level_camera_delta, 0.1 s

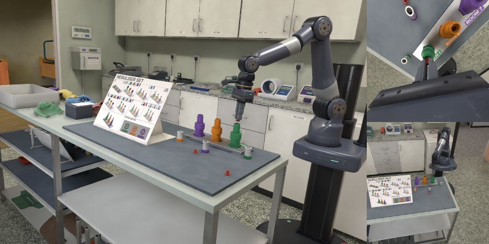R 251 261 1173, -8 100 -2, -27 0 96, 7. Base. Camera 421, 1 25 97, 100 -6 0

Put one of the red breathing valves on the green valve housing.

R500507500500500500493 B500500500
